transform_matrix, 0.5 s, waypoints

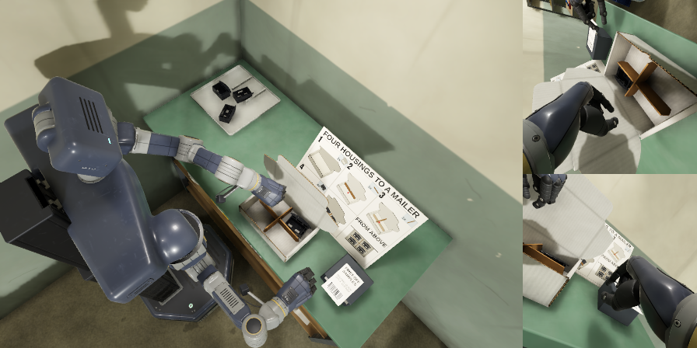R 317 -460 912, 68 0 -73, 73 0 68, 5, tips 15 32 124, 16 62 126, 7 43 74, -10 40 66, -22 39 59. L 419 -202 962, 61 15 -78, -5 99 16, 3, tips 15 -34 124, 16 -60 125, 6 -43 73, -10 -39 64, -22 -40 58. Base. Camera 93 -473 1906, 32 33 -89, 75 -66 2
right matrix: -0.003 0.732 0.682 0.317 1.000 0.001 0.002 -0.460 0.001 0.682 -0.732 0.912; gripper: 0.005; thumb: 0.015 0.032 0.124; index: 0.016 0.062 0.126; middle: 0.007 0.043 0.074; ring: -0.010 0.040 0.066; little: -0.022 0.039 0.059
left matrix: -0.793 -0.049 0.608 0.419 0.058 0.986 0.154 -0.202 -0.607 0.158 -0.779 0.962; gripper: 0.003; thumb: 0.015 -0.034 0.124; index: 0.016 -0.060 0.125; middle: 0.006 -0.043 0.073; ring: -0.010 -0.039 0.064; little: -0.022 -0.040 0.058
base: 0.000 0.000 0.000

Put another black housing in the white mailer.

right matrix: -0.002 0.732 0.681 0.317 1.000 0.001 0.001 -0.460 0.001 0.681 -0.732 0.911; index: 0.015 0.063 0.126; middle: 0.007 0.043 0.073; little: -0.021 0.039 0.058
left matrix: -0.732 0.006 0.681 0.440 0.064 0.996 0.060 -0.022 -0.678 0.088 -0.730 0.984; middle: 0.006 -0.044 0.074; ring: -0.010 -0.040 0.066; little: -0.021 -0.039 0.059
